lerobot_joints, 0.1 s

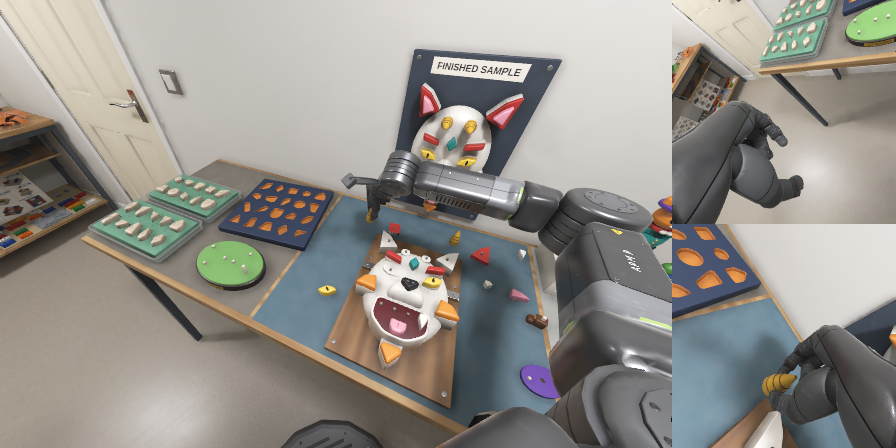R joints 82 59 -83 102 51 -71 65, 548 -317 102, 1 0 -100, 96 -28 1, 8, tips 15 31 124, 15 64 125, 7 45 63, -10 42 56, -22 42 51. L joints 86 118 -65 136 93 -67 22, 273 418 225, 0 0 -100, -100 0 0, 24, tips 15 -20 124, 15 -74 125, 6 -44 74, -10 -40 66, -21 -39 59. Torso joints 292. Base. Camera 90 -29 548, 69 -27 -68, -35 -94 1
{"right_j1.pos": 82.2, "right_j2.pos": 58.8, "right_j3.pos": -82.7, "right_j4.pos": 101.7, "right_j5.pos": 51.3, "right_j6.pos": -71.2, "right_j7.pos": 64.6, "right_grip.pos": 9, "right_thumb_x.pos": 14.9, "right_thumb_y.pos": 31.0, "right_thumb_z.pos": 123.8, "right_index_x.pos": 15.3, "right_index_y.pos": 63.6, "right_index_z.pos": 125.3, "right_middle_x.pos": 6.7, "right_middle_y.pos": 44.7, "right_middle_z.pos": 62.9, "right_ring_x.pos": -10.0, "right_ring_y.pos": 42.2, "right_ring_z.pos": 56.2, "right_little_x.pos": -22.0, "right_little_y.pos": 41.9, "right_little_z.pos": 50.8, "left_j1.pos": 86.2, "left_j2.pos": 117.8, "left_j3.pos": -64.6, "left_j4.pos": 136.4, "left_j5.pos": 93.2, "left_j6.pos": -67.0, "left_j7.pos": 22.4, "left_grip.pos": 25, "left_thumb_x.pos": 14.9, "left_thumb_y.pos": -19.5, "left_thumb_z.pos": 124.2, "left_index_x.pos": 15.2, "left_index_y.pos": -74.3, "left_index_z.pos": 125.1, "left_middle_x.pos": 6.3, "left_middle_y.pos": -43.7, "left_middle_z.pos": 74.3, "left_ring_x.pos": -10.0, "left_ring_y.pos": -40.0, "left_ring_z.pos": 66.0, "left_little_x.pos": -21.4, "left_little_y.pos": -39.1, "left_little_z.pos": 59.4, "t1.pos": 291.7, "forward.pos": 0.0, "left.pos": 0.0, "turn_left.pos": 0.0}

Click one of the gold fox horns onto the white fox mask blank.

{"right_j1.pos": 81.6, "right_j2.pos": 69.2, "right_j3.pos": -81.6, "right_j4.pos": 113.5, "right_j5.pos": 53.0, "right_j6.pos": -71.9, "right_j7.pos": 64.6, "right_grip.pos": 0, "right_thumb_x.pos": 16.9, "right_thumb_y.pos": 46.9, "right_thumb_z.pos": 118.4, "right_index_x.pos": 17.8, "right_index_y.pos": 47.3, "right_index_z.pos": 120.2, "right_middle_x.pos": 6.6, "right_middle_y.pos": 44.7, "right_middle_z.pos": 62.8, "right_ring_x.pos": -10.5, "right_ring_y.pos": 41.7, "right_ring_z.pos": 56.8, "right_little_x.pos": -21.6, "right_little_y.pos": 41.9, "right_little_z.pos": 50.6, "left_j1.pos": 86.2, "left_j2.pos": 117.8, "left_j3.pos": -64.8, "left_j4.pos": 136.5, "left_j5.pos": 93.1, "left_j6.pos": -66.8, "left_j7.pos": 22.5, "left_grip.pos": 25, "left_thumb_x.pos": 14.6, "left_thumb_y.pos": -19.5, "left_thumb_z.pos": 124.2, "left_index_x.pos": 15.6, "left_index_y.pos": -74.1, "left_index_z.pos": 125.2, "left_middle_x.pos": 6.3, "left_middle_y.pos": -43.7, "left_middle_z.pos": 75.0, "left_ring_x.pos": -10.0, "left_ring_y.pos": -40.0, "left_ring_z.pos": 65.3, "left_little_x.pos": -20.7, "left_little_y.pos": -38.6, "left_little_z.pos": 59.5, "t1.pos": 292.5, "forward.pos": 0.0, "left.pos": 0.0, "turn_left.pos": 0.0}
